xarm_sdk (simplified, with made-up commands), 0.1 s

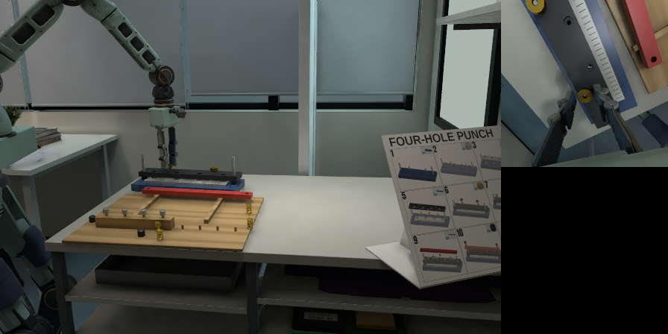R 511 181 85, 1 0 -100, -49 -87 -1, 35. Base. Camera 684 -1317 439, 6 97 -25, 100 -7 -2
arm.set_servo_cartesian([510.5, 180.9, 85.1, -179.3, -0.6, -29.5])
arm.set_gripper_position(218)
base.move(0.0, 0.0, 0.0)

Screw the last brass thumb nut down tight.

arm.set_servo_cartesian([510.3, 180.7, 84.9, -179.3, -0.6, -2.0])
base.move(-0.1, 0.0, 0.0)
